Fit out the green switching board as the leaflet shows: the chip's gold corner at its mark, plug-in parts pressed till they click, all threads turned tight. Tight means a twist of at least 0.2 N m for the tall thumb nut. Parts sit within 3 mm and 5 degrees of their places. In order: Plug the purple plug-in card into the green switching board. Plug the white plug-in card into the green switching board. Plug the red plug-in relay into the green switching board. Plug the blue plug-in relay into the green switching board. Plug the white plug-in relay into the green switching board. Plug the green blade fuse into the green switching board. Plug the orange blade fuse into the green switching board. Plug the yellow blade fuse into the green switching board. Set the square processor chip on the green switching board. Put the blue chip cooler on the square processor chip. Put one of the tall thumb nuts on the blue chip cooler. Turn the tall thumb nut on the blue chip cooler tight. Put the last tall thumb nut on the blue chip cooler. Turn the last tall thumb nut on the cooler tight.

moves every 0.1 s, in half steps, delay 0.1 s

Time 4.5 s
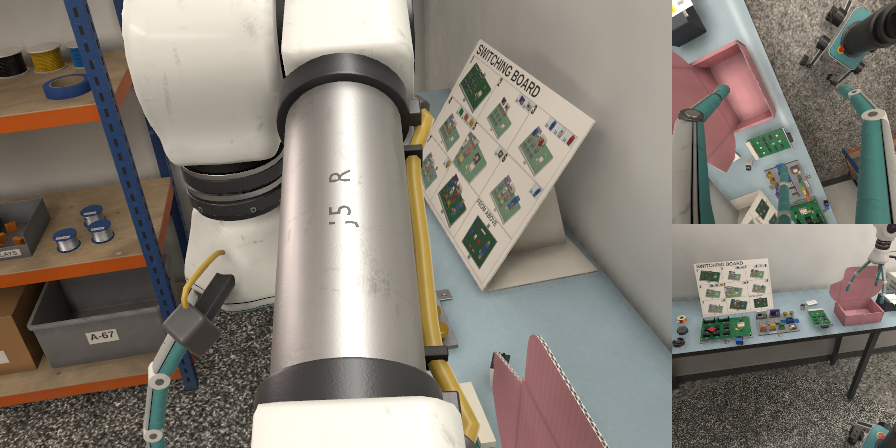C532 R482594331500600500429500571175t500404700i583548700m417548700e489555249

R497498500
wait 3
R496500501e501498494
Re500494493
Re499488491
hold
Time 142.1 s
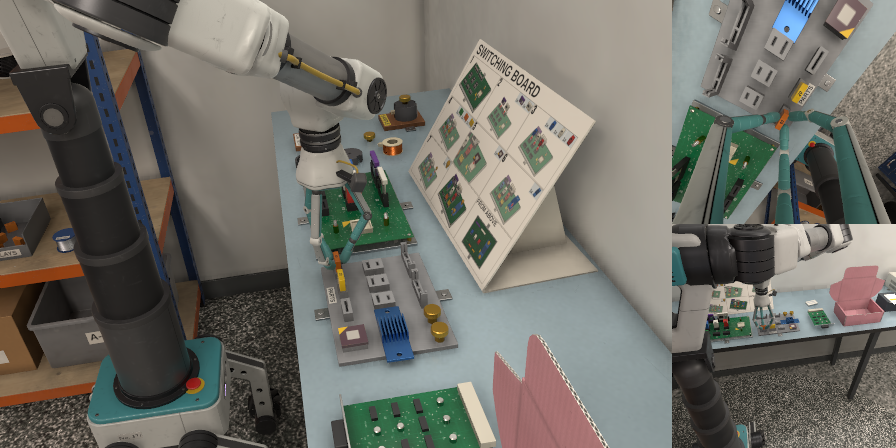C532 R486646458500600500401500485013t500486699i511506699m490506699e451522394

Rt500505499i497498499m505496498
Rt500511497i490494495m513492495
Rt500517494i482489491m520488491
Rt500516494
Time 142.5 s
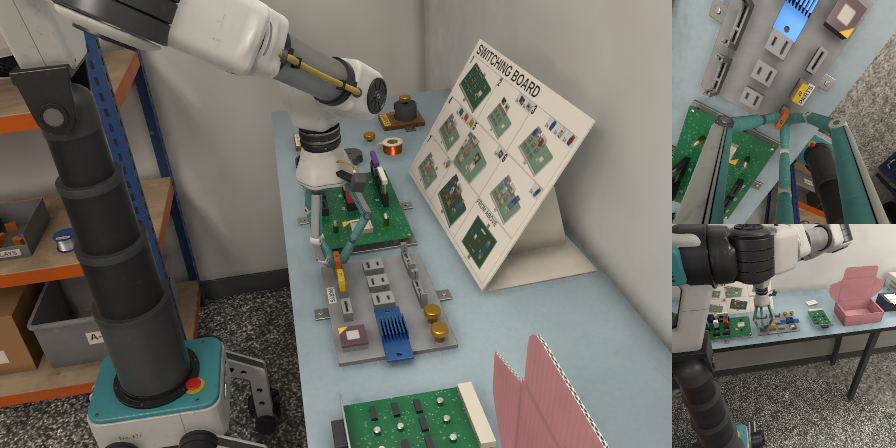C532 R486646458500600500401500485005t500488699i506505698m495505698e451522394

R497490502t500517493i487489493m514488493
R497476502t500517494i487489494
R496460505t500516494
R495448511i488488493
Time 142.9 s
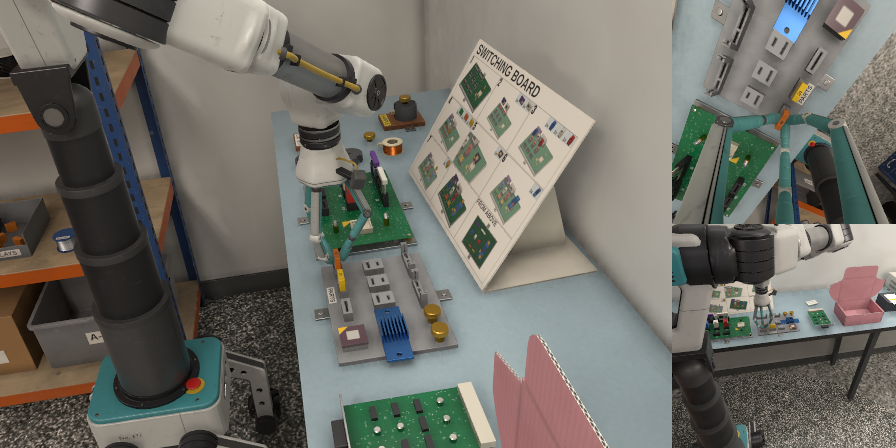C532 R486644458500600500401500485004t500488698i505505697m496505698e451522393

R495444528e504474502
R492448555m513487493
R488460584
R483474612i489487494m513486493
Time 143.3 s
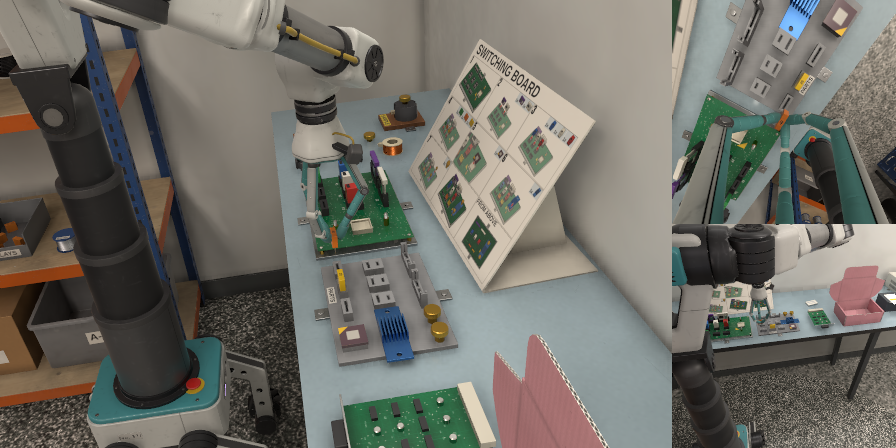C532 R485635465501600500401501485004t500488698i505505697m496505698e453518395

R480486626498502501500
R479492634e568510594
R479496634i485490493m516489493e564512599
R480496636e559510603
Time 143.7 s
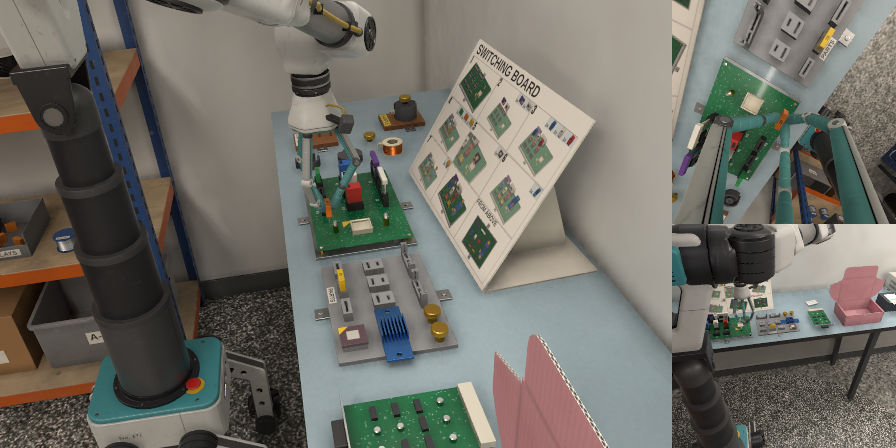C532 R482634483500600499401500486004t500488699i505504697m496504698e462519406

R479498634e552514603
R479498634e546516604
R481502623502502499500e538518603
R482506607
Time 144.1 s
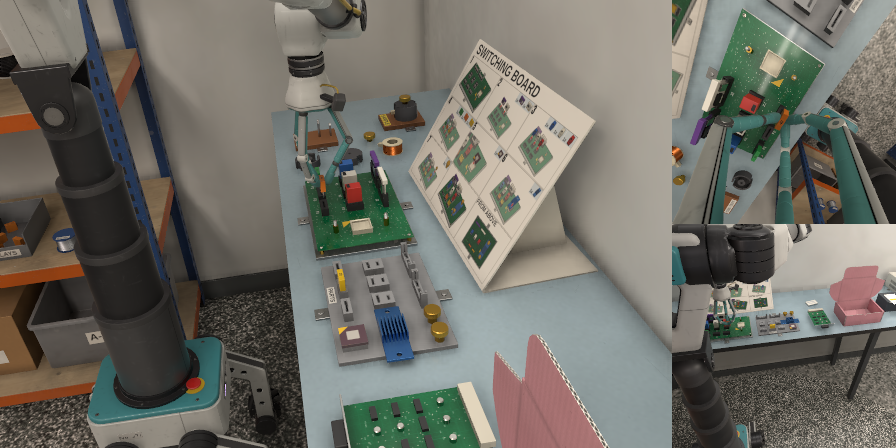C532 R480634505500600499401500486004t500488698i505505697m496505698e472521425

R487514580
R490520548
R493524525
R495520511
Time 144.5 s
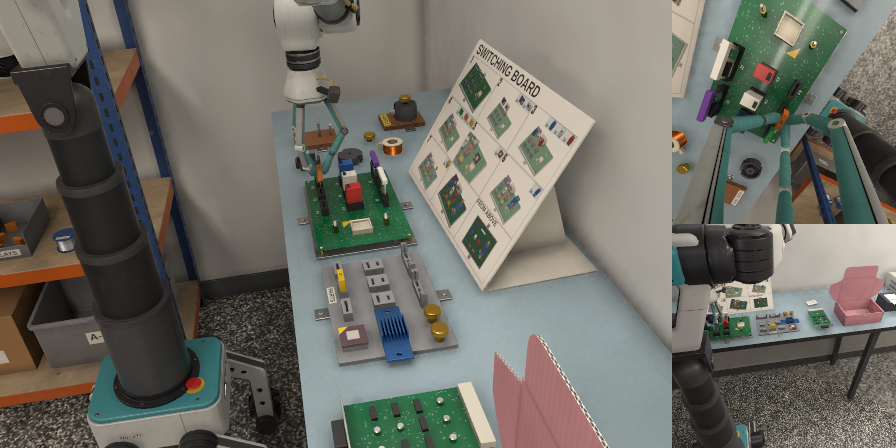C532 R478637518500600500401500487004t500488698i505505697m496505698e476524439

R498514504
hold
hold
hold
